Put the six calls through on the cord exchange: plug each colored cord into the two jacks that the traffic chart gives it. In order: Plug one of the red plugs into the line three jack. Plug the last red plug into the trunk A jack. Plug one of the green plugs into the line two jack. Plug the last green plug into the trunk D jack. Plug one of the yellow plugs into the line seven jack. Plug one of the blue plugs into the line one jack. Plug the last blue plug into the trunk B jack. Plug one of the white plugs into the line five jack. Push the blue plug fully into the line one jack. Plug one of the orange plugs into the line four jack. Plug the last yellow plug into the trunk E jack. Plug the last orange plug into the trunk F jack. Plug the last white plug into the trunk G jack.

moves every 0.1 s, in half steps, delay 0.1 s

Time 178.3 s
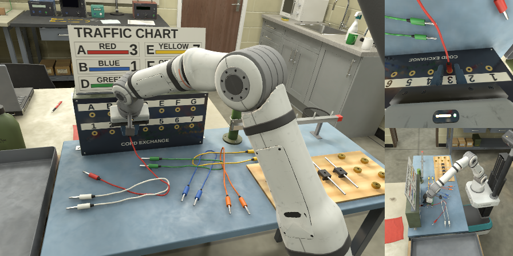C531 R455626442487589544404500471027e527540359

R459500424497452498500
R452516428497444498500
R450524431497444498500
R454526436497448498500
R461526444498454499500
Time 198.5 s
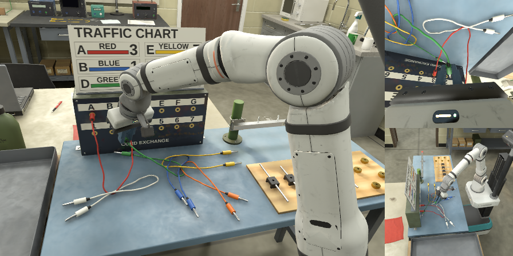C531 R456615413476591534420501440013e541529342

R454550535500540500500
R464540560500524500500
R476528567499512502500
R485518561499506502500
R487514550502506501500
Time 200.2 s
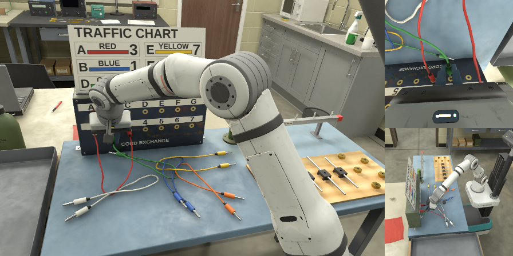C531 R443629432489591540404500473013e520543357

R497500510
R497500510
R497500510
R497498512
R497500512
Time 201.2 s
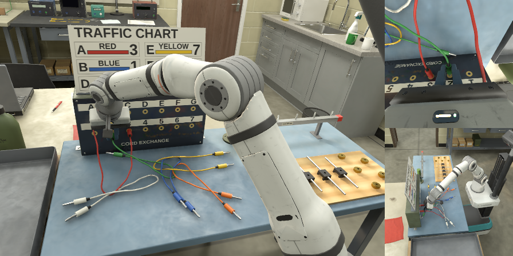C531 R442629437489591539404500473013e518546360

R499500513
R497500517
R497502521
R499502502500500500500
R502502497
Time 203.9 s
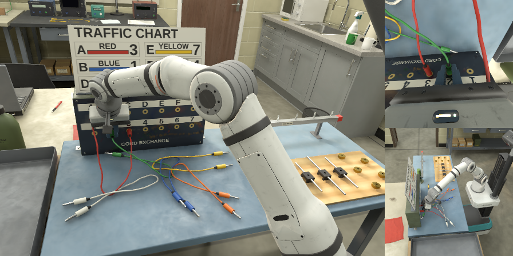C531 R441629440490592538404501472013e516549363

R495502527502502501500
R500502504500500500500
hold
hold
hold
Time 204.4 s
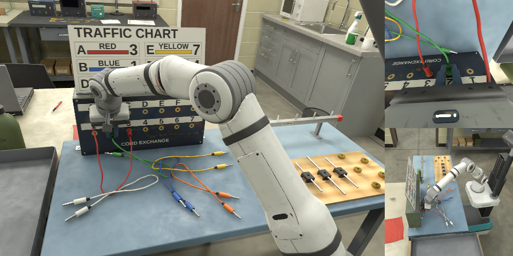C531 R441629440490593536404501472013e516549364

hold
R500502500
R501502498501500503500
R500502496
hold
hold
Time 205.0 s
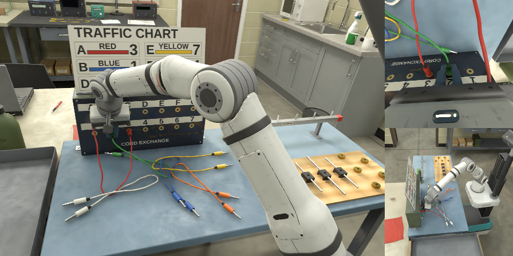C531 R441629440489592537404500472013e517549363

hold
hold
hold
R500498500500500500500
hold
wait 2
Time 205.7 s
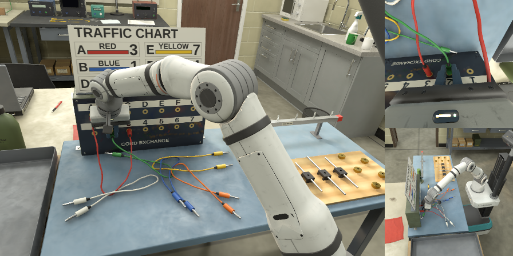C531 R441629440489592537404500472013e517549363

R501500498500500500514
R501498494498500499500
R505488480
R510474464498500499492
R517460445500500500475
R521456429
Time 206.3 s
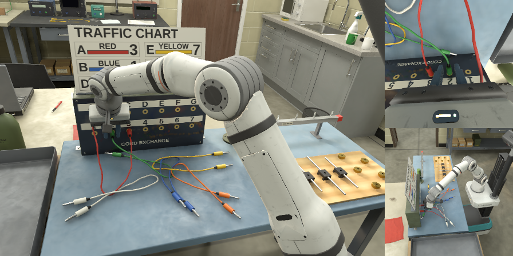C531 R442625435490593536404500472027e518546361

R528454414501496498500
R534460415501488498500
R538474452502470501500
R539488497502454501500
R536504529503446502500
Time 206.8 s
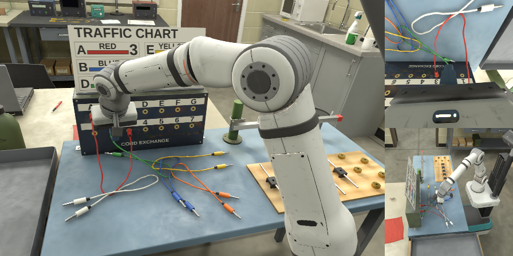C531 R451616418483592536410500457000e531534347

R532514540503444502500
R530520543502446504500
R528526547502446504500
R527530544502450504500
R525534540502454504500
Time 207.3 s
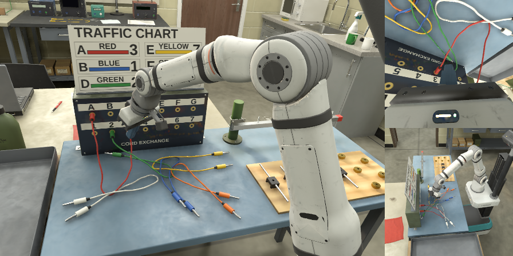C531 R459621429465590525441500419000e539532352

R522536534503460502500
R517540526503466502500
R512540519501474503500
R509540512499482502500
R505530508500490500500
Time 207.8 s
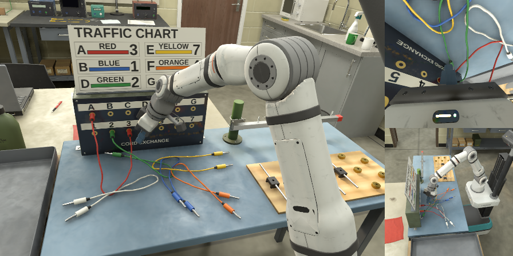C531 R464631437456589514469500405000e539536362

R503520502
R503508499502498501500
hold
R500500500
hold
R498502499500500500518
R498506499
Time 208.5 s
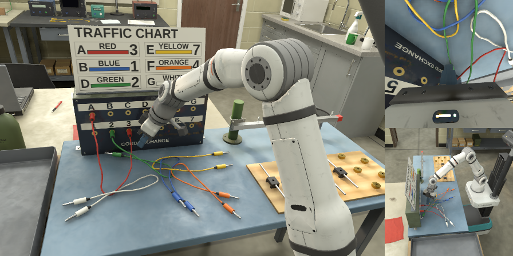C531 R464635437456589513472500404000e538538364

R497514501
R496522502498498499500
R496528502500496500500
R496530502500496500500
R495530501
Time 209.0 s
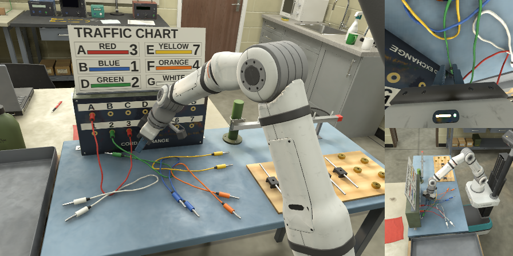C531 R463639438456589512474500404018e537540366

R492528502499498502500
R492526502
R496520502
R495516501
R496512500
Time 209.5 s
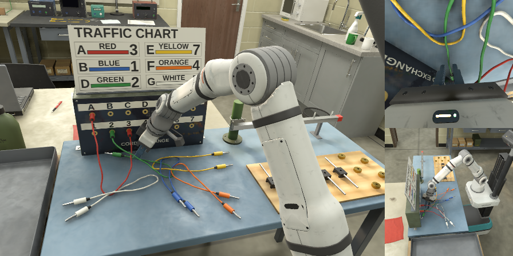C531 R462647438455589511475499403018e534543370

R497510501
R500508500
R500506500
hold
hold
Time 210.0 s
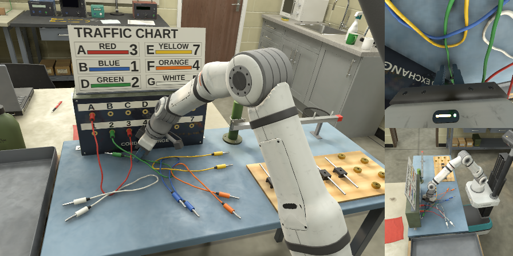C531 R461649439455589511475499403018e533544371

R500500500500500500482
hold
hold
hold
hold
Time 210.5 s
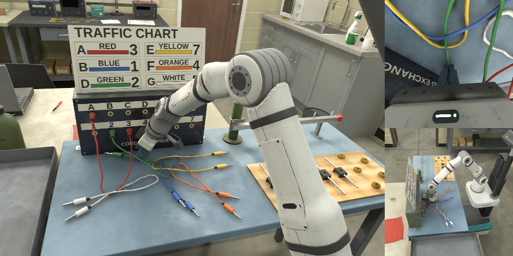C531 R461650439455589511475499403003e533544371

hold
hold
hold
R505498499503500499500
R512496495
R520492493
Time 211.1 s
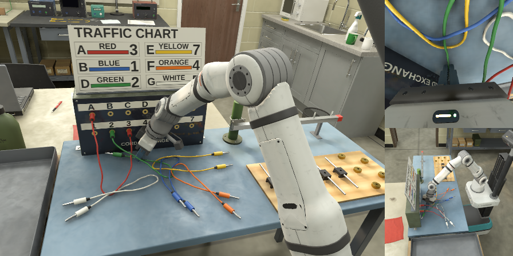C531 R462650438455589512475501403003e533544371

R525492494500498500500
R529492494
R532492493
R533494492
R533494492
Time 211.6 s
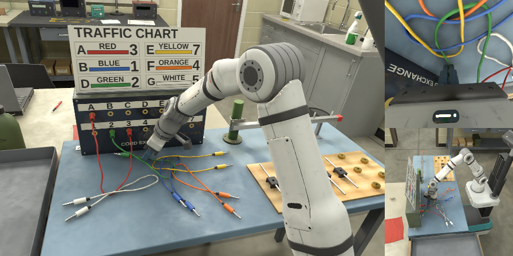C531 R469648437455588512476501403003e537541369

R534498490
R534498490
R533498492
R533498492
R530498492
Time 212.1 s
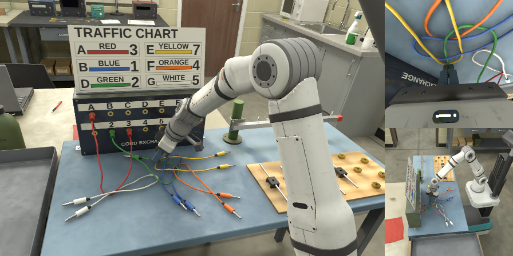C531 R478647434455588512476501403003e542537366

R528498491
R525500494
R522500494
R516498496
R512498495
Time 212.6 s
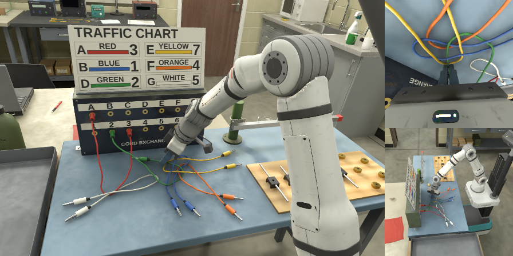C531 R484647433455588512476501403003e546535364

R509500496
R508500498
hold
hold
hold
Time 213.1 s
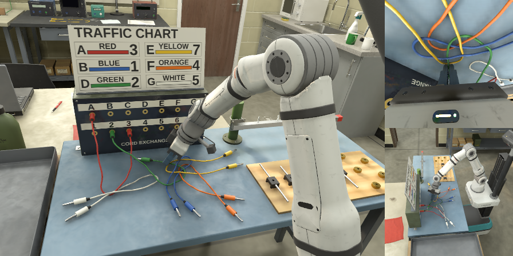C531 R486647432455588512476501403003e547534363

R500500500499500502524
hold
hold
hold
R493500500
R486500503
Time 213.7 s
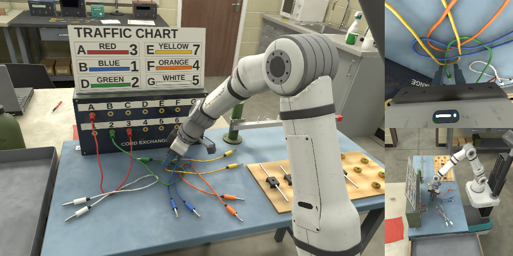C531 R486647432454588511476500403027e547535364

R479502504
R475502506
R473500507
R473500507
R478502506
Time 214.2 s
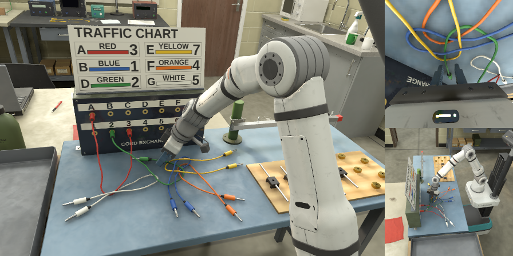C531 R481647433454588511476500403027e544536365

R481502505
R484500504
R489498503
R495500501
hold
